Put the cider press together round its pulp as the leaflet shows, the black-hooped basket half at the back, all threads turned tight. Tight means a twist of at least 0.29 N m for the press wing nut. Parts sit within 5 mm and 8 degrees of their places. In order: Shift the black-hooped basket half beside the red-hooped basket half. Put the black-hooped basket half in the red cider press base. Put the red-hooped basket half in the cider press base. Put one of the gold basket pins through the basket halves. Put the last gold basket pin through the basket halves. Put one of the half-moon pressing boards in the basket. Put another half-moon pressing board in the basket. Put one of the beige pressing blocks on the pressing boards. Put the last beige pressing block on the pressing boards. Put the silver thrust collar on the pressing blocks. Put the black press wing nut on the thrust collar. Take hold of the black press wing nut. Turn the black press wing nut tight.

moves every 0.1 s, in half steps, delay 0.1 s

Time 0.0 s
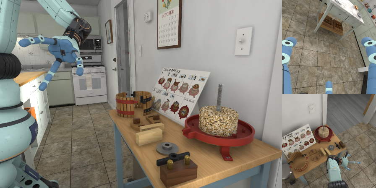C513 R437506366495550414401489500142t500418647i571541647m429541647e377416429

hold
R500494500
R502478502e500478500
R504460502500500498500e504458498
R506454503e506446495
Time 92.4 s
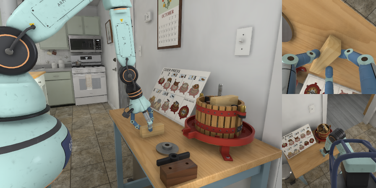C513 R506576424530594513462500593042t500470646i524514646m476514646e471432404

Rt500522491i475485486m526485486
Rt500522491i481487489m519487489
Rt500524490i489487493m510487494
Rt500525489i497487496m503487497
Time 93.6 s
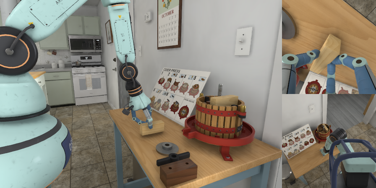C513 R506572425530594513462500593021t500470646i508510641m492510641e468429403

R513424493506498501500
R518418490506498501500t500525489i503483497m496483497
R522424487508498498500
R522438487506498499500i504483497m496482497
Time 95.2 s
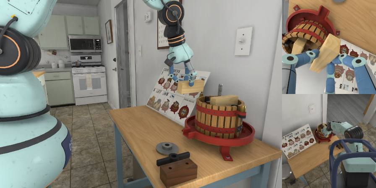C513 R546524413530593520461493592021t500470646i509509642m491509642e459415381

R570508515492502500500
R558508517494502499500
R548506517493504497500
R533504512495502497500
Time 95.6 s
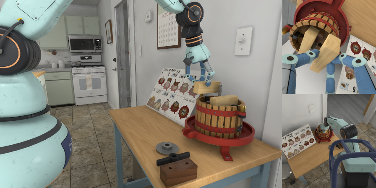C513 R562525415529595514463498593021t500470646i509509642m491509642e471424384

R522504508
R511502504
hold
hold
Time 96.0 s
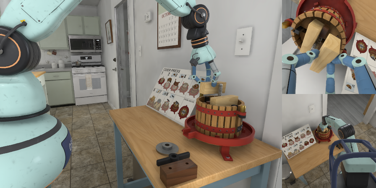C513 R567526416530595512464500593021t500470646i509509642m491509642e474427386

hold
R505504503499502496500
R507510507498504492500
R507520507500504490500
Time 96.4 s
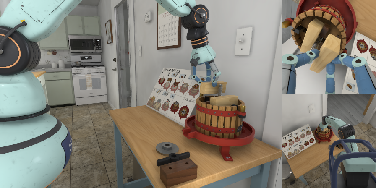C513 R568526417532594512464501593021t500470646i509509642m491509642e474427386

R507526503500502492500
R504530497
R503532495
R501532496
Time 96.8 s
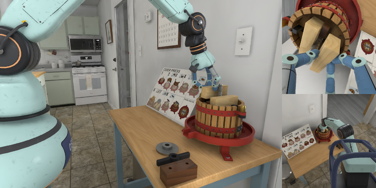C513 R569532417536592511466502594021t500470646i509509642m491509642e475429387

R500530498
R500522500
R500516500
hold
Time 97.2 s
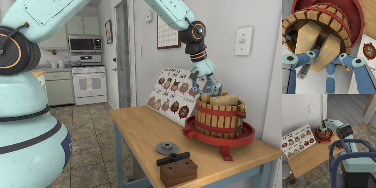C513 R569538417536593511466502594021t500470646i509509642m491509642e478432388

R498502500
hold
hold
Rt500521492i502491499m498490498
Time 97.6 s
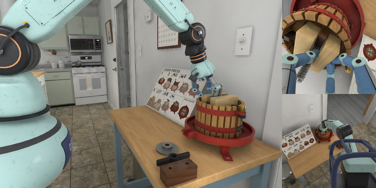C513 R569539417537592511466502594021t500470646i509509642m491509642e478432388

R500498500t500507498i501497500m499497500
Rt500499500i501500500m499500500
Rt500497500i503501500m497501500
R502496502t500496499i505502500m495502500
R503496505
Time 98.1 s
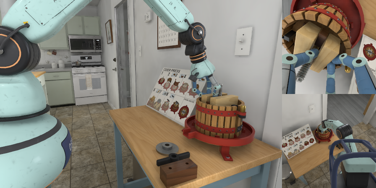C513 R569539417536592511466502594025t500467647i509510642m491511642e478432388

Rt500498500
hold
hold
R500492500
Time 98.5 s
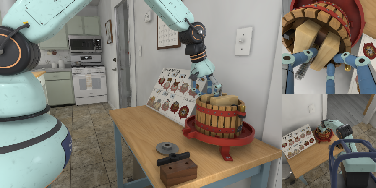C513 R570538418537592511466502594032t500464646i513512642m487512642e478432388

R500480500
R500464500
R498454498500502500500i508503502m491503502
R491454494504508499500t500503500i511504503m488504503
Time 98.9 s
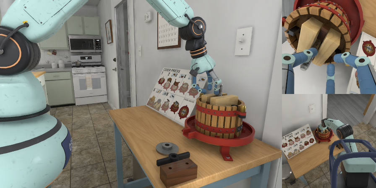C513 R570533418537592511466502594032t500464646i514512642m486512642e477430388

R480460490509518496500i512504503m488504503
R464482481515532495500i509502502m492502502
R450504473523542493500i505501502m495501502
R441520469528550497500i503501501
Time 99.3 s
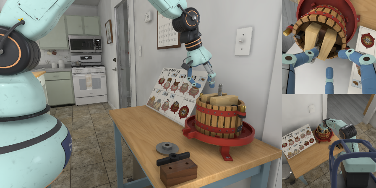C513 R564527415542590512483494598047t500467646i526516645m474516646e470423385

R436528466527554501500
R437536468524556509500
R437542468522556518500
R441550469519554523500
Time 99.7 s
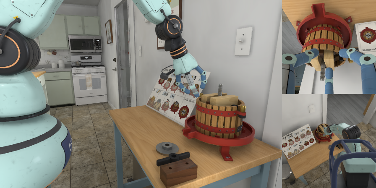C513 R550533408544589512524475594050t500467646i528517646m472517647e463418382

R445558470515550524500
R445568470511550526500
R447570472509548527500
R450572473506548529500
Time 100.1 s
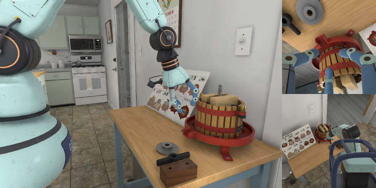C513 R538547401532595508561473575050t500467646i528517646m472517647e465419382

R452572475503548534500
R455572476499546535500
R461568479496540531500
R473560485496528523500
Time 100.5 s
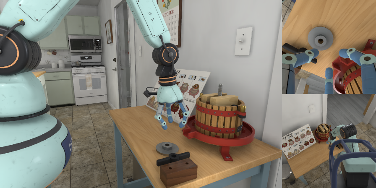C513 R527563395510599502587490548050t500467646i528517646m472517647e474426383

R482552489497518517500
R491534496498510509500
R496522499
R500510500
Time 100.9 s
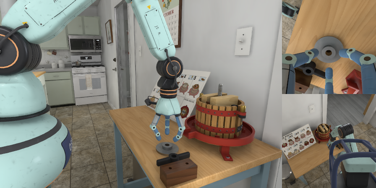C513 R523572393499600499593501536050t500467646i528517646m472517647e481434384

hold
hold
hold
R502508500502500500500
R504518497
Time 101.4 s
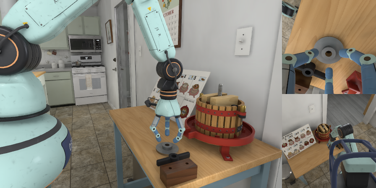C513 R523573393500600500593500537050t500467646i528517646m472517647e482435384

R504528497
R502534498t500504501i497498501m505497500
R500528500
R500516500t500505500i497497500m505497500
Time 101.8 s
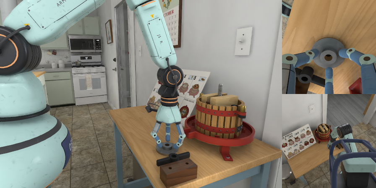C513 R524580393500600500593500537046t500469647i527516647m474516647e485439384

R498508500i498498500m501499500
Rt500508497i491494496m509495496
R500502500500498500500t500515494i482490492m518489492
Rt500522490i474485485m526484485
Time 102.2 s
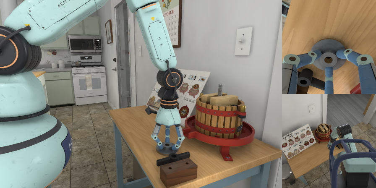C513 R524581393500600500593500537033t500474646i522512645m480512645e486440385

Rt500523490i474486485m526485484
Rt500522490
Rm526485484
Ri475486485
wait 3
R500496500
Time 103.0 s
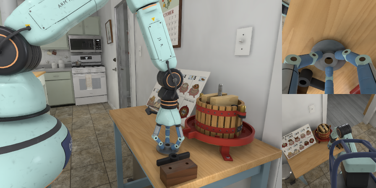C513 R524581393500600500593500537030t500476645i520511645m481512645e487441385

R500490500
R500478500
R500464500i474487485m526483484
R502446500
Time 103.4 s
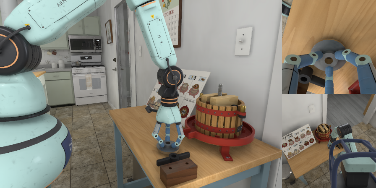C513 R524578393500600500593500537030t500477645i520511645m481512645e485439384

R507432503t500524487i471485481m529481479
R515420505t500527485i468483478m533480475
R524410507t500530482i465481473m536478470
R533402510
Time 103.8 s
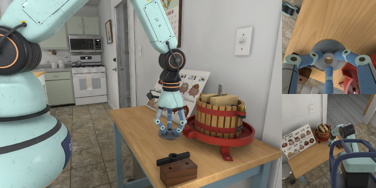C513 R526563394500600500593500537029t500477645i519511644m481511645e479431383

R539400513i466481474
R539402513t500529483
R541402512
R550408515
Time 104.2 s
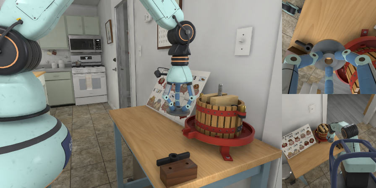C513 R534542396500600500593500537029t500477645i519511644m481512645e471423381

R561418519
R574430524
R583444526
R589452529
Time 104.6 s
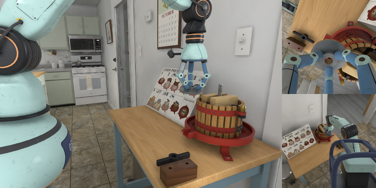C513 R548525400500600500593500537029t500477645i519511644m481512645e471424382

R591458529
R587470530
R577482528
R564492524
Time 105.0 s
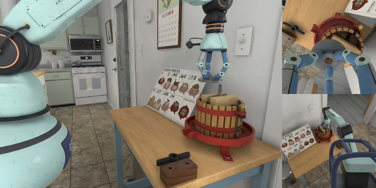C513 R567518407499600500593501537029t500477645i519511644m481512645e483436385

R551500519502500498500
R535502511
R520500506
R509498502
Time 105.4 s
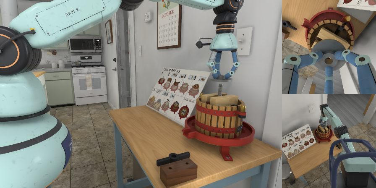C513 R576518410499600500593500537029t500477645i519511644m481512645e492451388

R502498502
hold
hold
R500508500500500498500
R500522500497500496500
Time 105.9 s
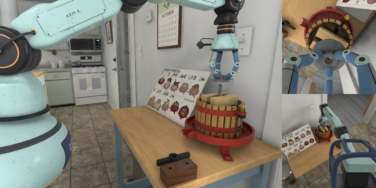C513 R577518411500600500593500537029t500477645i519511644m481512645e493453388

R498534498497500496500i465482474
R498540500
R500544500
R500544500
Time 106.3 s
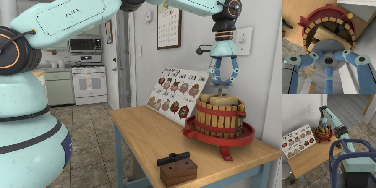C513 R577525410502600499593499537029t500477645i519511644m480512645e493452388

R500532500
R498518500
R498506500
hold
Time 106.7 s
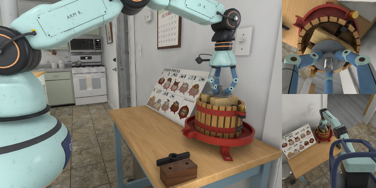C513 R577533410502600499593499537029t500477645i519511644m480512645e494454389

hold
R500500500t500515493i481490490m521487488
Rt500499500i499500500m501500500
Rt500498500i502501500m498501500
Rt500497500i503502500m497502500
Rt500498500
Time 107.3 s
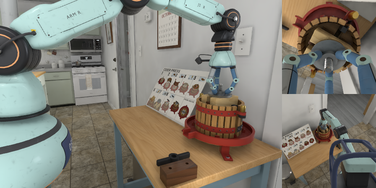C513 R577533410502600499593498537034t500475645i521512645m478513646e494454389

hold
Rt500499500
Rt500499500
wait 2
R500492500
R500480498
R498466498500502498500t500499501i502501501m498501501
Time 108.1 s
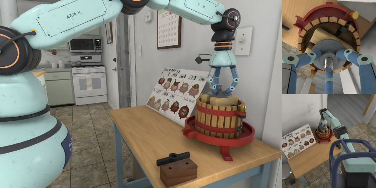C513 R577532410502600499593499537037t500473645i523513645m477514645e494454389

R491458496501506496500t500497501i504502501m496502501
R475468487504514489500t500496501i504502501
R456486474507524482500i503502501
R438506463511534475500i502501501
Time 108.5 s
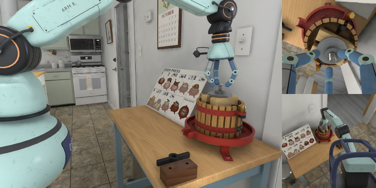C513 R574525408508600501595492530044t500470646i526515646m474515646e489445387

R427524459515542471500m499500500
R413538454520546466500
R409544451522548465500
R406546447520552478500
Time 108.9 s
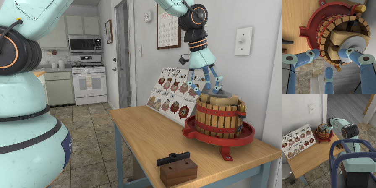C513 R558531400532594507595468497047t500469646i527516647m473516646e471423381

R410546448518552498500
R423550452515552513500
R438554453514552518500
R453558456512552520500
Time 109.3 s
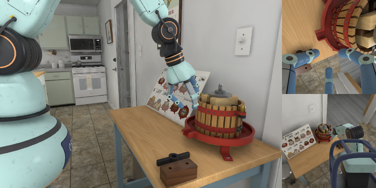C513 R541541389536593505585470457047t500469646i527516647m473516646e463416377

R461560459510552520500
R468560460508552521500
R469560459508552521500
R474560460505550526500
